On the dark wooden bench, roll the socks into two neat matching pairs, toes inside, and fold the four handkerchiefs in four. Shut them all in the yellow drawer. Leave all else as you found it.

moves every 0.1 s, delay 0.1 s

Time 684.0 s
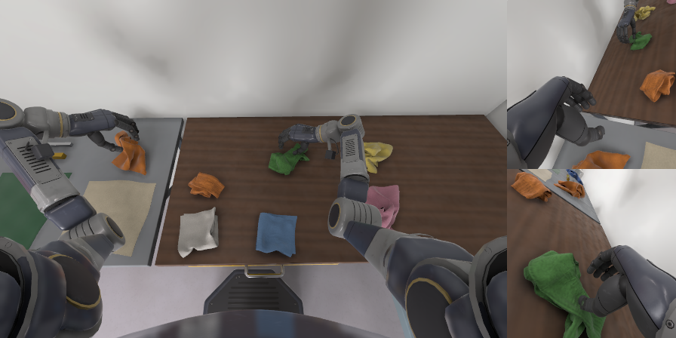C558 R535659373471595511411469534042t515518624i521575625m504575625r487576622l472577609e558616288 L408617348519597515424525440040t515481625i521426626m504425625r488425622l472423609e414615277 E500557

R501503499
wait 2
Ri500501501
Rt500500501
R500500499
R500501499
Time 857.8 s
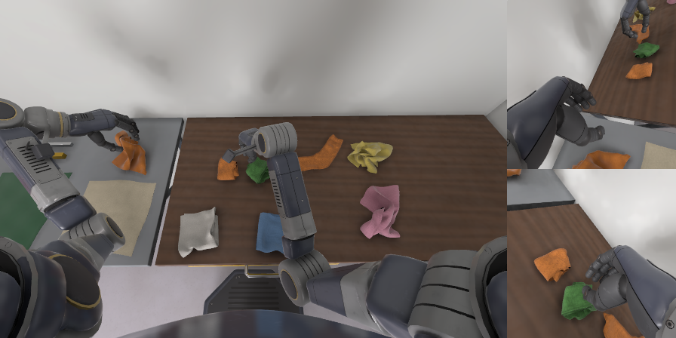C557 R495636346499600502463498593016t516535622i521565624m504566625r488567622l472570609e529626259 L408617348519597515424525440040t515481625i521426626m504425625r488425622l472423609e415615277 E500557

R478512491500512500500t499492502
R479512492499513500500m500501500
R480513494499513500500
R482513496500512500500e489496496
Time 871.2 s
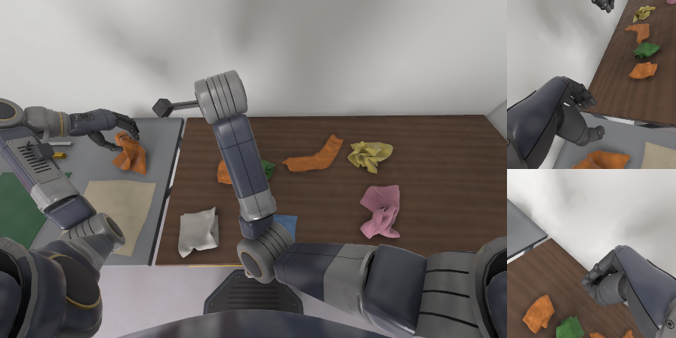C558 R478597352497598518481481596000t513543622i523549625m503551625r488551622l472553609e507609270 L409616348520597515424525440040t515481625i521426626m504425625r488425622l472423609e415615277 E500557

hold
hold
R506500499500497500500t501500500i501505501m500500499r500502500l500502500 L505500499500498500500t500496499i500503499m500501499r500504500l500504500
R511501499500495500500t500491501i501511502m500507500r499508500l500507501 L509500499500497501500t501486497i500509498m500504499
R514502499500494500500t500482501i501521502m500516502r499516501l500516500 L511500499500497501500t500496499i500503499m500501500
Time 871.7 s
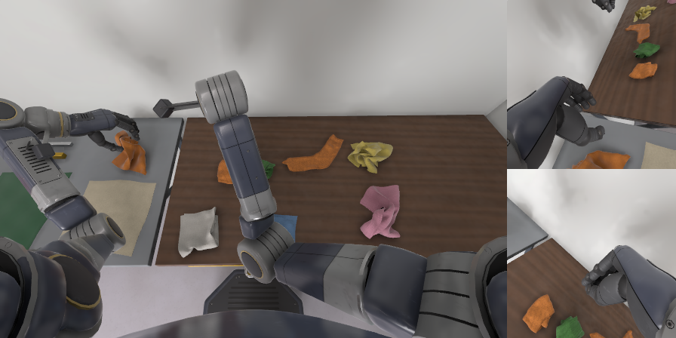C558 R479598352497598518478482596000t512542622i523549625m503551625r488552622l472554609e509610271 L410617348519597515425525438036t515478624i521428625m504426625r488427622l472425609e416616277 E500557

R514501499499494500500t500480501i501520502m501516501r500512500l500513500 L512500500499496501500t501487497i500507499m500504499
R515502500499493500500t501487500i500516500m501511499r501509499l501507500 L513501500499496501500t499505501i500497501m500502500
R516503499499492500500t501495500i499506499r500506499l501506500 L514502499499496501500t500497500i500501500
R518504499499492499500 L516502499499495501500t499508502i500496501m500500501
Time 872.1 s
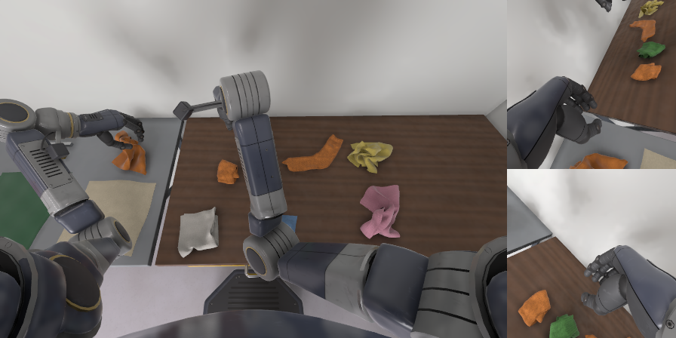C557 R485599352495598517468483593032t513523623i523571627m504568625r488566622l472568610e512612272 L414617348517597515428522434025t516471623i521432625m504430624r488429622l472427609e419618275 E500557

R520503499499491499500t501501500m500501500r500502500 L518502500499494501500
R523504499499489500500i499499499 L520503500499493501500
R524506499498488500500e507501506 L522504500499493501500
R526506499498487499500 L524505500499493501500
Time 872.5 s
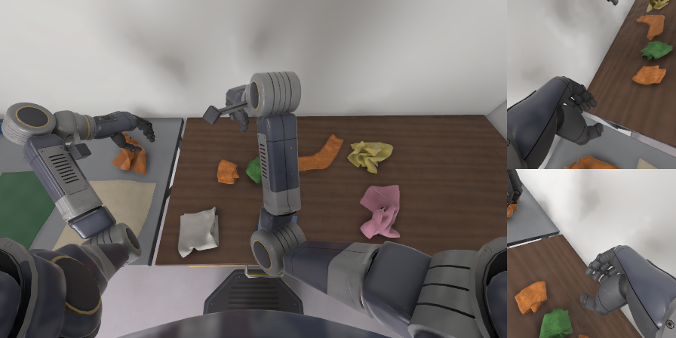C557 R494601352494599514454485587031t514523623i522570626m504569625r488570621l473572610e515613274 L422619349514598515435520427031t515476624i521430625m504430625r488429622l472427609e425622272 E500557

R527506498498486499500t501501501 L525506500498492502500
R528507498498486499500 L526507501498492502500
R529508499498486499500 L527507501498491502500
R529509499498485499500 L529507501498491502500
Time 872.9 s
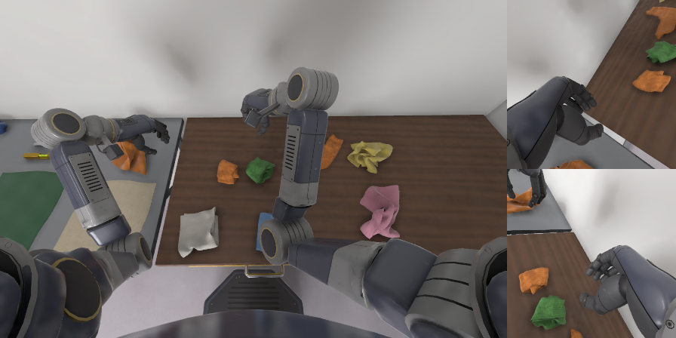C557 R505605351493599510436488576030t515524624i522570626m504569625r488570621l473572610e520613279 L433622349510599513444516419032t515476624i521430625m504430625r488429622l472427609e431625268 E500557

R529509498498485499500 L530508501499491501500
R529508498499486499500 L529509501498490501500
R528509498499488499500 L528510501498490501500
R527509498499488499500 L528510501498490501500
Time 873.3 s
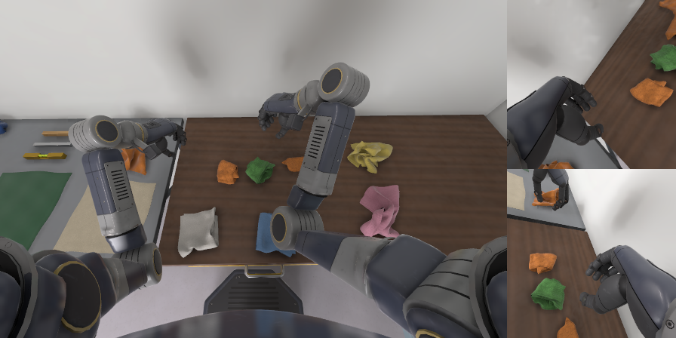C558 R517609350493600506421491561030t515524624i522570626m504569625r488570621l473572610e526613284 L445626350506599511456513411032t515476624i521430625m504430625r488429622l472427609e437628263 E500557

R525509498500488499500 L527510501498491501500
R523508498500489499500e527505508 L526510501498492501500
R522508498499490499500e542509506 L524510502498492501500
R520509497499491499500e543508503 L522510502499492501500
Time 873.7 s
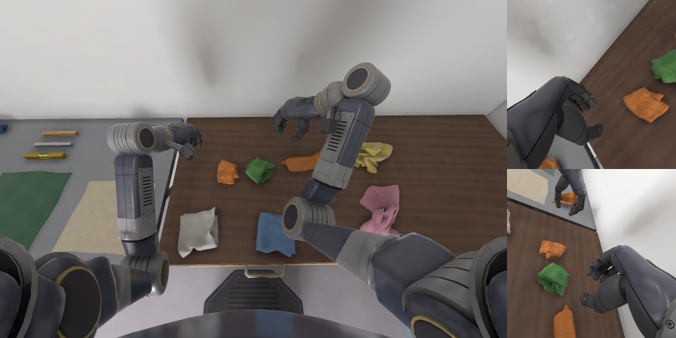C558 R528613350494600504412492546030t515524624i522570626m504569625r488570621l473572610e539615288 L456631351503600508468509406032t515476624i521430625m504430625r488429622l472427609e440629261 E500557

R518508497499492500500e535505500 L520510501499493500500
R515507497499493500500e528503500 L517509500499494500500
R513506498500494499500e524502500 L515507500499495501500
R511505498500494499500e520501500 L514506501499496501500
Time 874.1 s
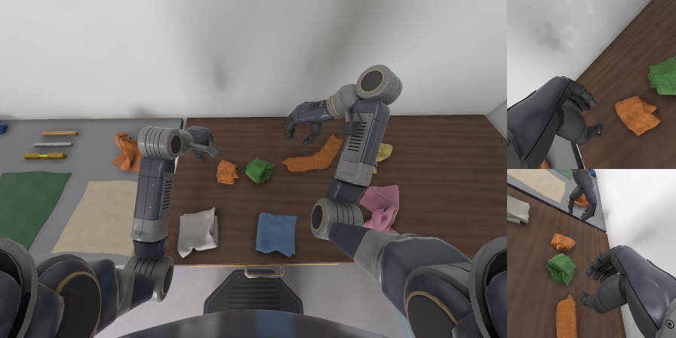C558 R535616349494600502407494535030t515524624i522570626m504569625r488570621l473572610e552617287 L464636351501600507478507403032t515476624i521430625m504430625r488429622l472427609e442629260 E500557

R511504498500494500500e518500500 L512506501499496500500
R510504499500495500500e515499500 L511506500499496500500
R508504499500496500500e513499500 L510505500500496500500
R505502498 L506502500500498500500
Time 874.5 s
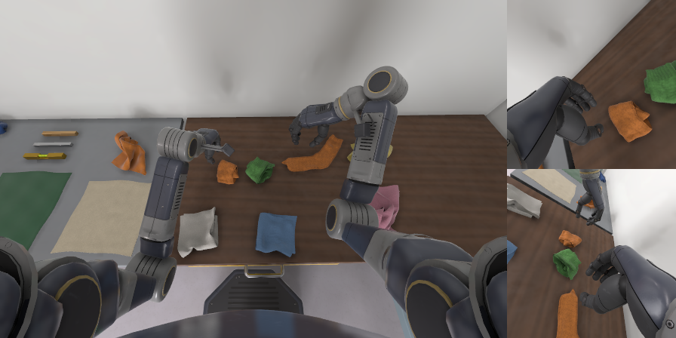C558 R540618349495600501404494527030t515524624i522570626m504569625r488570621l473572610e559617287 L470638352500600505484505401032t515476624i521430625m504430625r488429622l472427609e443629261 E500557

hold
hold
R499499499
hold
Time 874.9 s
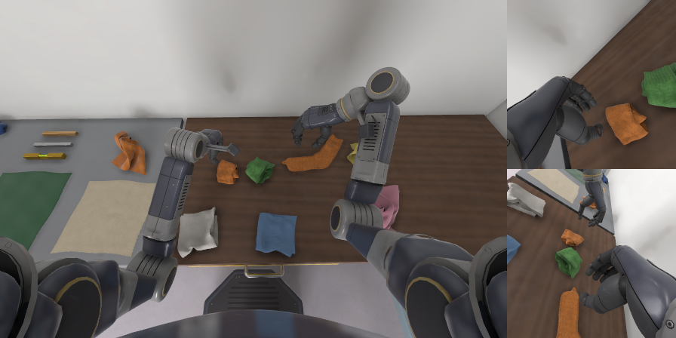C558 R541619348494600501404494526030t515524624i522570626m504569625r488570621l473572610e559617287 L471639352500600505486505401032t515476624i521430625m504430625r488429622l472427609e443629261 E500557

hold
R499499499 L499500499
hold
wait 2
L500499498500502500500
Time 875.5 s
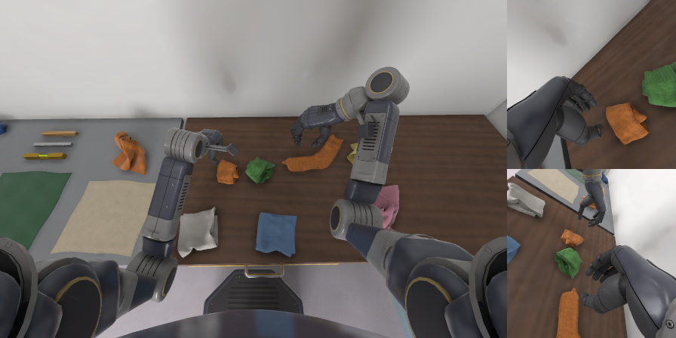C558 R541619348494600501404494526030t515524624i522570626m504569625r488570621l473572610e559617287 L470639352500600505486505401032t515476624i521430625m504430625r488429622l472427609e443629261 E500557

L501499497500505500500
L501500496500507500500
L500500497500507500500
L500500497500507500500
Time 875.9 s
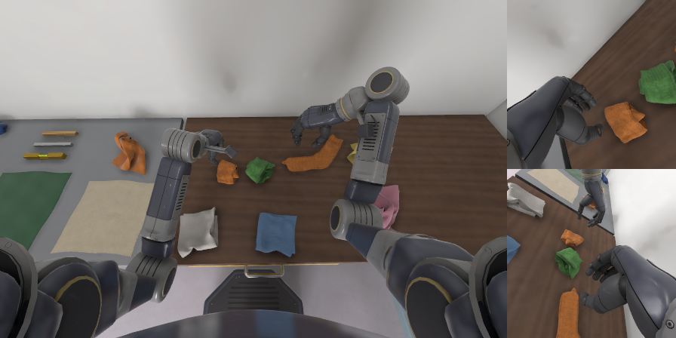C558 R541619348494600501404494526030t515524624i522570626m504569625r488570621l473572610e559617287 L471639351501600505478505403032t515476624i521430625m504430625r488429622l472427609e443629261 E500557

L501500496500508500500
L501500496499509501500
L501501496499509501500
L501501496500510500500
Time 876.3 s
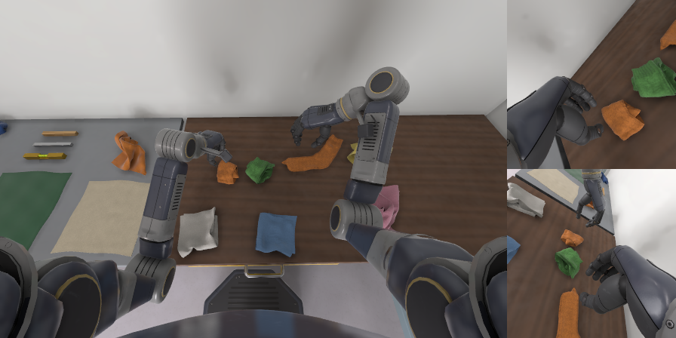C558 R541619348494600501404494526030t515524624i522570626m504569625r488570621l473572610e559617287 L471639350500600504466504406032t515476624i521430625m504430625r488429622l472427609e442629261 E500557

L501501495500511500500
R499499499 L502502495500512500500
L502503495499513500500
L502503495499514500500
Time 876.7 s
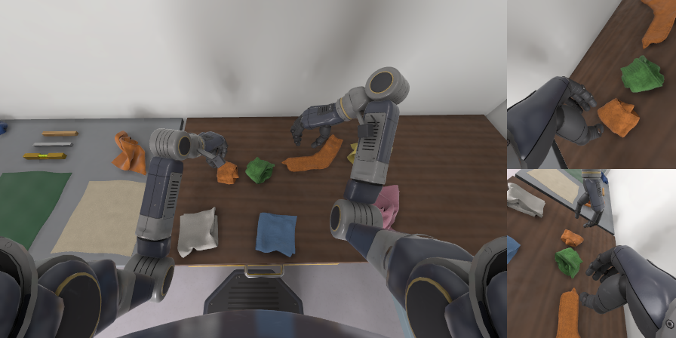C558 R540619348494600501404494526030t515524624i522570626m504569625r488570621l473572610e559617287 L472640348501600504450504414032t515476624i521430625m504430625r488429622l472427609e441629261 E500557

L502503495500514500500
L502504494500515501500
L502505494499516501500
L502506494499517500500
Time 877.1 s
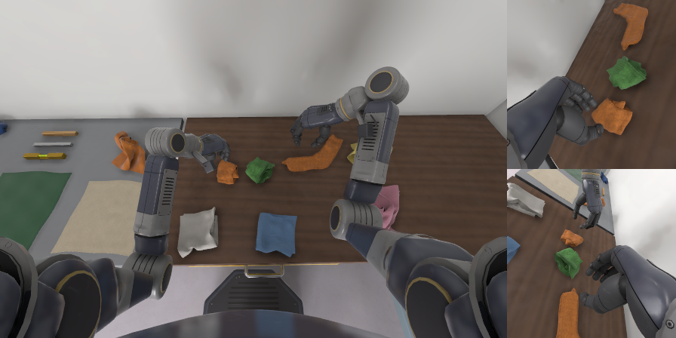C558 R540619348494600501404494526030t515524624i522570626m504569625r488570621l473572610e559617287 L473642346500600503432502427032t515476624i521430625m504430625r488429622l472427609e440629262 E500557

L502506494499518500500
L502506495500518500500
L502507494500518500500
L502508494499518501500
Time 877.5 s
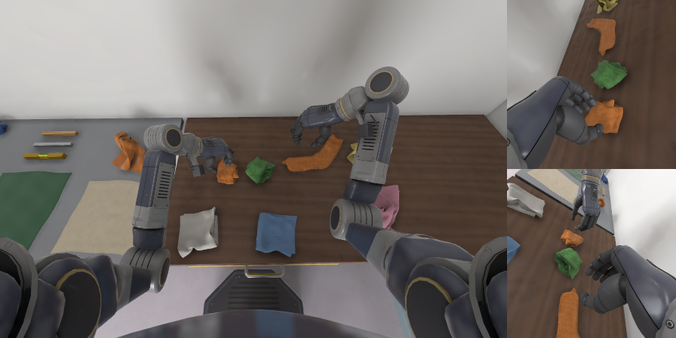C558 R540619349494600501404494526030t515524624i522570626m504569625r488570621l473572610e559617287 L474645344501600502414502448032t515476624i521430625m504430625r488429622l472427609e439628265 E500557

L503508495499518501500
L503508494499518500500
L502508494500518500500
L502509495500516500500
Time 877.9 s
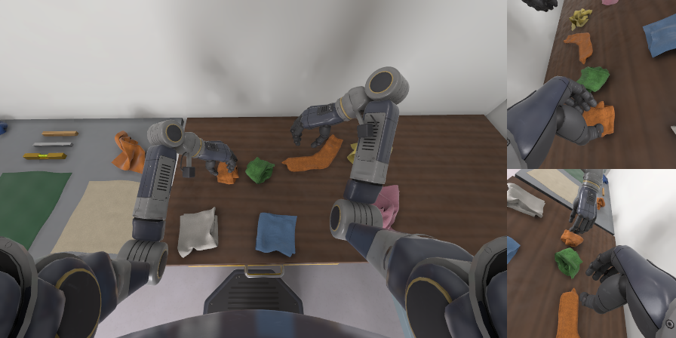C558 R540619349494600501404494526030t515524624i522570626m504569625r488570621l473572610e559617287 L475649342500600500403500474032t515476624i521430625m504430625r488429622l472427609e437626269 E500557

L502509495500515500500
L502510495500514500500
L502511496500513500500
L501510497500508500500
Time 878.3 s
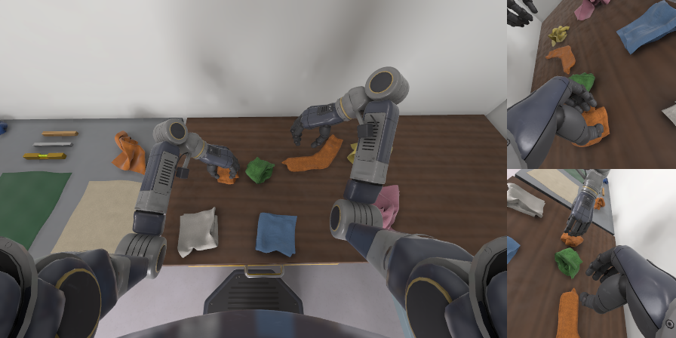C558 R540619348494600501404494526030t515524624i522570626m504569625r488570621l473572610e559617287 L476654340500600500400500497032t515476624i521430625m504430625r488429622l472427609e436625272 E500557

L500509498500504500500
L500508499
L500507499
L500506499
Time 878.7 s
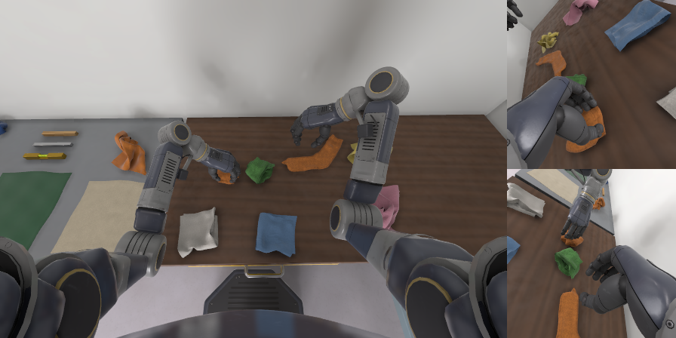C558 R540619348494600501404494526030t515524624i522570626m504569625r488570621l473572610e559617287 L476658340500600500400500503032t515476624i521430625m504430625r488429622l472427609e436625272 E500557

L500505499
L500505499
L500504499
L500503499
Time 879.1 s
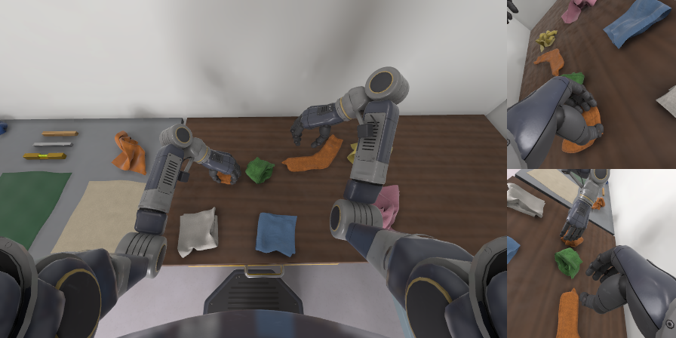C558 R540619348494600501404494526030t515524624i522570626m504569625r488570621l473572610e559617287 L476660340500600500400500503032t515476624i521430625m504430625r488429622l472427609e437625271 E500557

L500503499
L500503499
L500503499
hold
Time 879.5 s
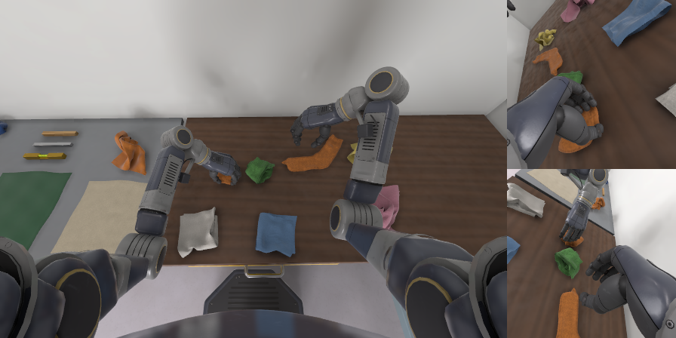C558 R540619348494600501404494526030t515524624i522570626m504569625r488570621l473572610e559617287 L476662340500600500400500502032t515476624i521430625m504430625r488429622l472427609e437626271 E500557

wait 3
L499500499
L499501499
L500502499
hold
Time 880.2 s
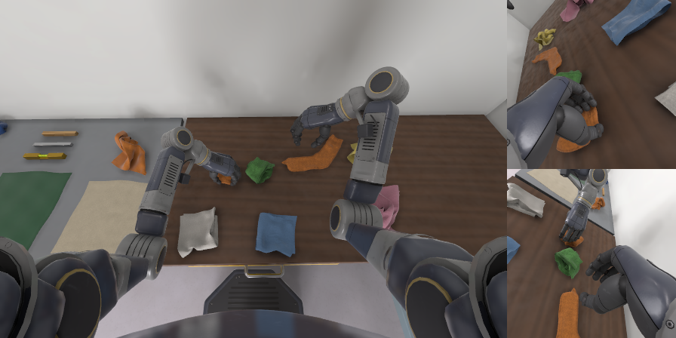C558 R540619348494600501404494526030t515524624i522570626m504569625r488570621l473572610e559617287 L476662340500600500400500502032t515476624i521430625m504430625r488429622l472427609e437626271 E500557

L500501499r500501500
L500502499
hold
Lr499500500
L499502499
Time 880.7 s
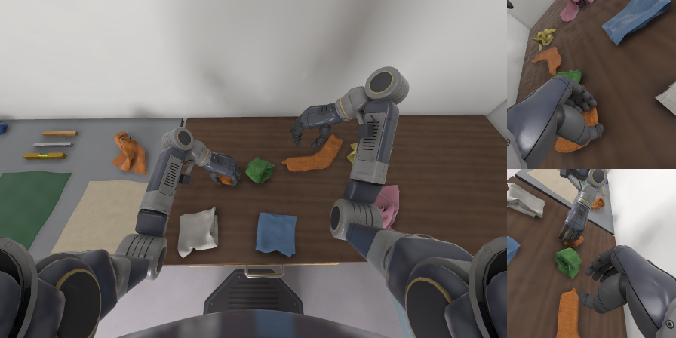C557 R540619349494600501404494526030t515524624i522570626m504569625r488570621l473572610e559617287 L476663340501600501400501503032t515477624i521430625m504430625r487429622l472427609e437626271 E500557

Lm500499501
hold
L500503499
hold
Lm501498501
hold
Lr500499500
hold
Lm500497502r501499500
L499501499
L499499499m499497502
L500497498
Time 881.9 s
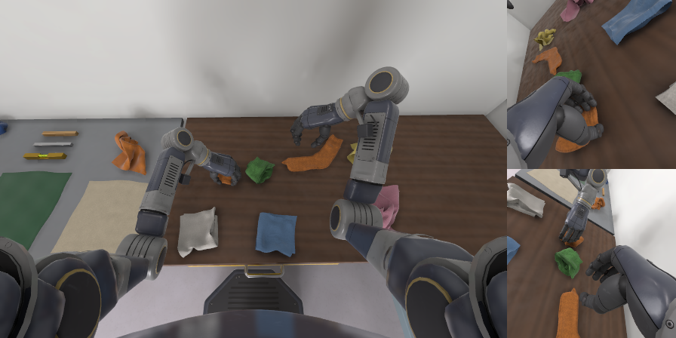C557 R540619349494600501404494526030t515524624i522570626m504569625r488570621l473572610e559617287 L476663340501600501400501502032t515477624i521430625m505430625r488429621l472427609e437626271 E500557

L500495499
L500493499
L500492499m500500499
L500493499500501500500m500502499r499501500
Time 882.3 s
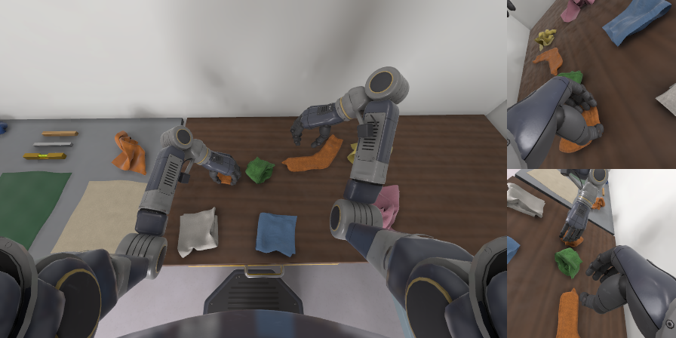C558 R540619348494600501404494526030t515524624i522570626m504569625r488570621l473572610e559617287 L476661340500600500400500503033t515477624i521430625m504428627r488429622l472427609e437625271 E500557

L500495500500504500500
L500497501500508500500
L501498502499511499500
L501498503499512499500
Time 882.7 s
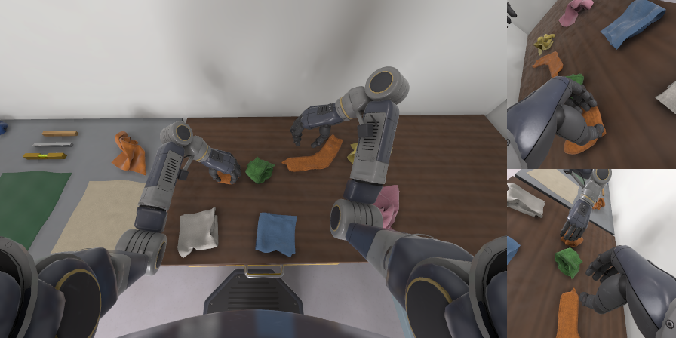C558 R540619349494600501404494526030t515524624i522570626m504569625r488570621l473572610e559617287 L476659340500600500401500511032t515477624i521430625m504429626r487429621l472427609e436623275 E500557

L500499502500511500500
L500501500500507500500
L500504499
L500506499
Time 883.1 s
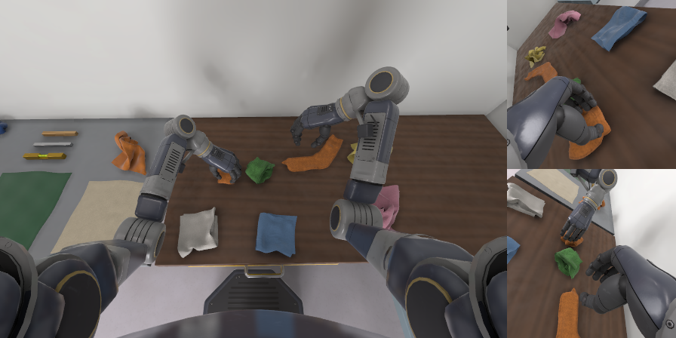C558 R540619348494600501404494526030t515524624i522570626m504569625r488570621l473572610e559617287 L476659341501600499403501524032t515477624i521430625m504430626r487429621l472427609e435621279 E500557

L500506499
L500506499
L500506499
L500504499
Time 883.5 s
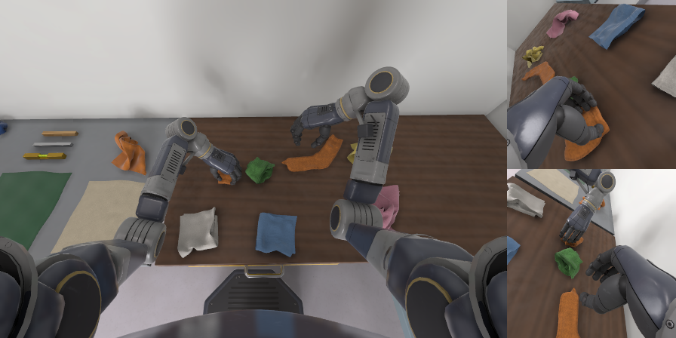C558 R540619348494600501404494526030t515524624i522570626m504569625r488570621l473572610e559617287 L476662341501600499403501524032t515477624i521430625m504430626r487429621l472427609e436622279 E500557

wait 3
L500501499
L500502499
hold
hold
Lm501499500
hold
hold
L500501498
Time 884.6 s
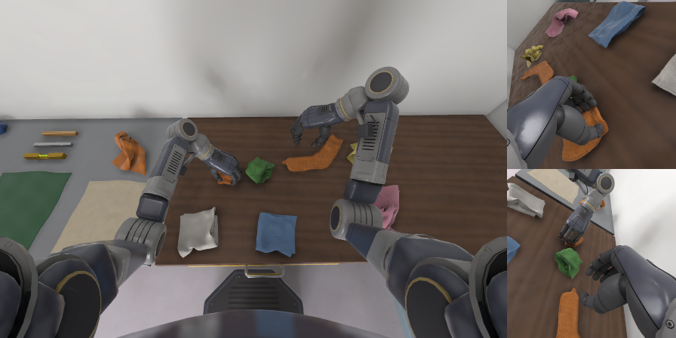C557 R540619349494600501404494526030t515524624i522570626m504569625r488570621l473572610e559617287 L477663341501600499403501524032t515477624i521430625m504430625r487430621l472427609e436622279 E500557

hold
Lm499500500
Lt501500500
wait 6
Lt500495500i500505500m500504500r500505500l500505500
hold
Li500505500m500504500r500505500l501505500
L499502499t500495500i500506500m500504500r500505500l501506500
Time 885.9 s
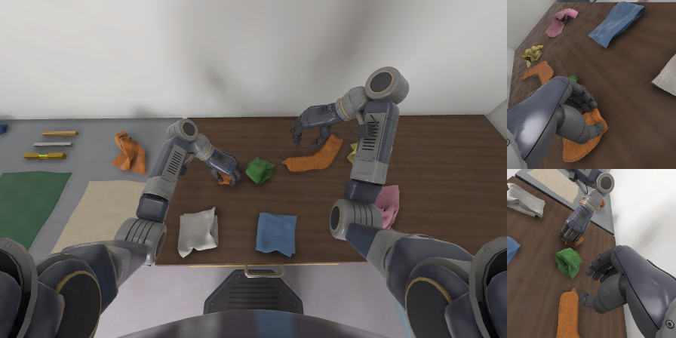C558 R540619349494600501404494526030t515524624i522570626m504569625r488570621l473572610e559617287 L477663341501600499403501524024t515474624i521435626m504434625r487434622l472432609e436622279 E500557

Lm500504500r500505500
L500501499t500495500i500506500m500504501r500505500l500505500
Lt500495500i500506500m500504501r500505500l500505500
Lt500494500i500506500m500505500r500505500l500505500
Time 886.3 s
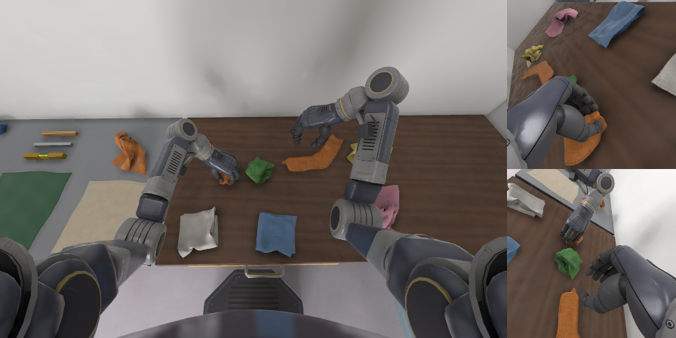C557 R540619349494600501404494526030t515524624i522570626m504569625r488570621l473572610e559617287 L477663342501600499403501524014t515470625i521441626m504439626r487440622l473439609e436622279 E500557

Lt500494500i500506500m500506500r501506500l500505500
Lt500494500i500507500m500505500r501506500l500505500
Lt500493500i500507499m500505500r500506500l500505500
Lt500492499i500507498m500506499r500506499l500506500
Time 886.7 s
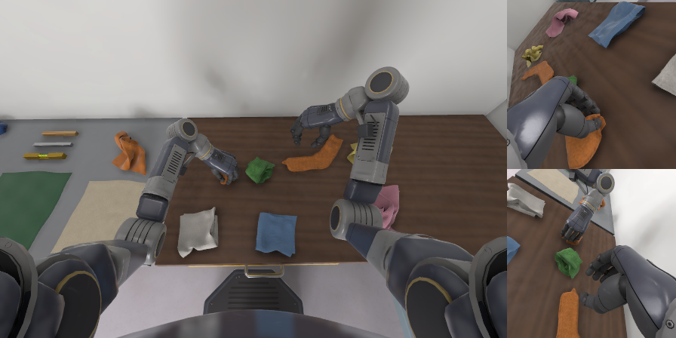C557 R540619349494600501404494526030t515524624i522570626m504569625r488570621l473572610e559617287 L477662342501600499403501524005t515466626i521448626m504445626r488447622l472445609e436622279 E500557

Lt500497499m500506500r500506499l500506500
Lm500506500
Lm500506500r500503500
Lt502478493i499508497m501504497
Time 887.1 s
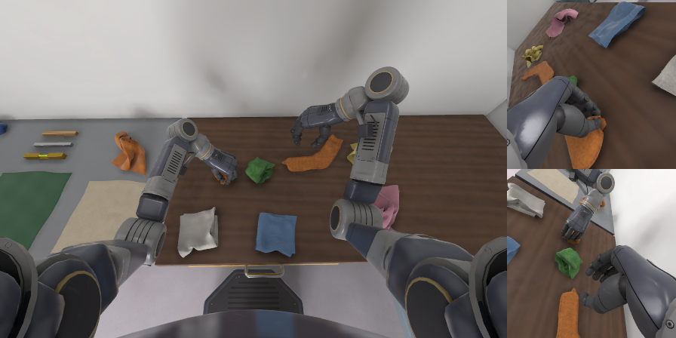C557 R540619349494600501404494526030t515524624i522570626m504569625r488570621l473572610e559617287 L477662342501600499403501524002t515467626i521450625m503450627r487452622l472451609e436622279 E500557

Lt504464485i498515493m501507495
Lt506454476i498522489m501510493
L499501498
hold
Li497524488
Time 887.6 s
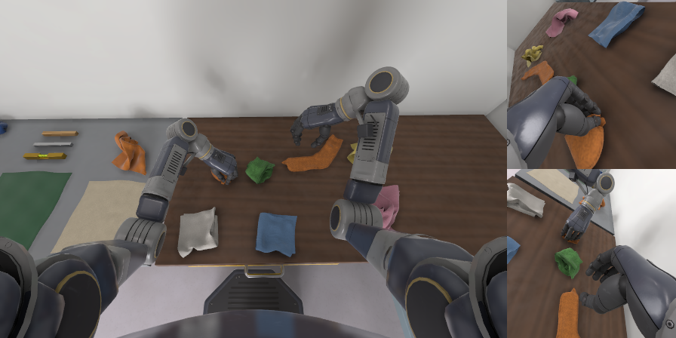C558 R540619349494600501404494526030t515524624i522570626m504569625r488570621l473572610e559617287 L476663341501600499403501524000t514462625i521448626m501449625r487453622l472451609e436622279 E500557

L500502499t506457476i498525487m504512494
hold
Lt506457476
hold
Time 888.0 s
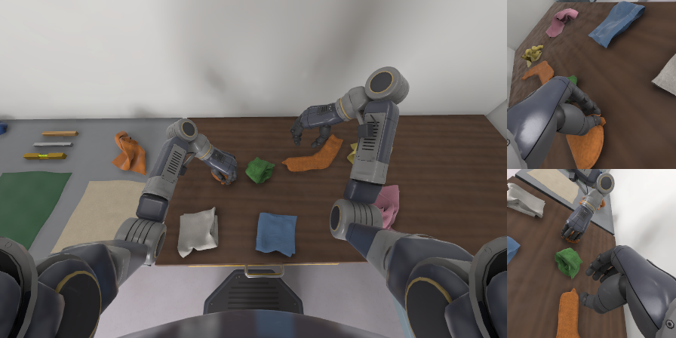C558 R540619348494600501404494526030t515524624i522570626m504569625r488570621l473572610e559617287 L477663342501600500403501524000t516462625i521449626m508448626r487453622l472451609e436622279 E500557

hold
hold
L500503498
hold
L500502498
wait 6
L500500498499500500500
L499497498498500500500
L499495499
L500494499499500500500
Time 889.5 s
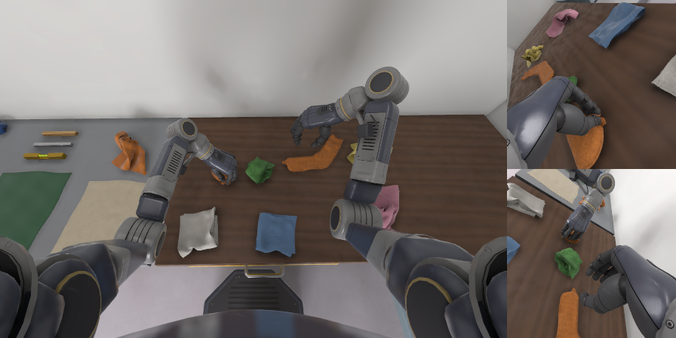C558 R540619349494600501404494526030t515524624i522570626m504569625r488570621l473572610e559617287 L476662341501600498403501524000t516462625i521449626m508448626r487453622l472451609e436621279 E500557

L500493499498501500500
L500492500
L500491500498500501500
L500491500498500501500
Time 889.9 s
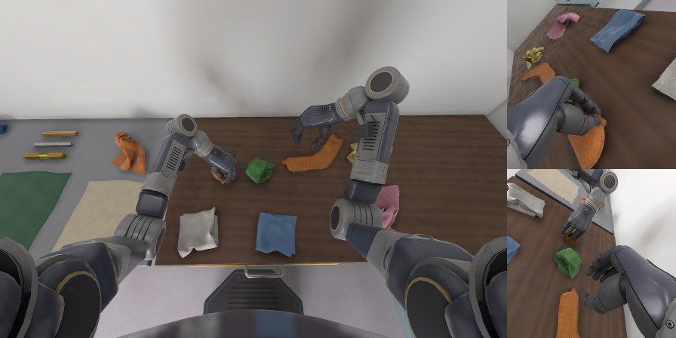C558 R540619348494600501404494526030t515524624i522570626m504569625r488570621l473572610e559617287 L476659341501600495403502525000t516462625i521449626m508448626r487453622l472451609e436620281 E500557

L499491500498500500500
L499491500498500500500
L499490500498500500500
L499489500497500500500
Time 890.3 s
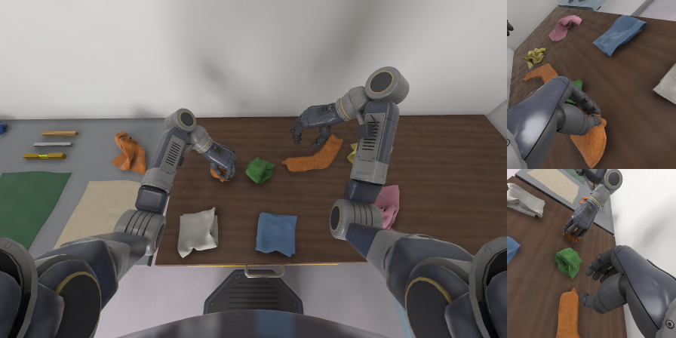C558 R540619348494600501404494526030t515524624i522570626m504569625r488570621l473572610e559617287 L476655342500600492403502525000t516462625i521449626m508448626r487453622l472451609e435619284 E500557

L499488500496500501500
L499488501496500501500
L499487502495500501500
L499487502494499501500
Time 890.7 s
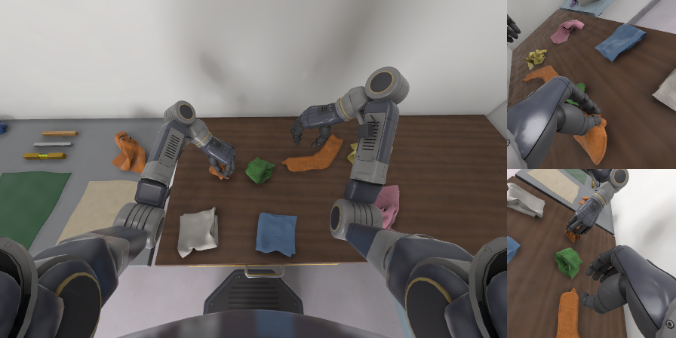C558 R540619348494600501404494526030t515524624i522570626m504569625r488570621l473572610e559617287 L476650342499599486403502524000t516462625i521449626m508448626r487453622l472451609e435616288 E500557

L499486503494499501500
L499486503494499502500
L498485504494499502500
L498484505494499501500
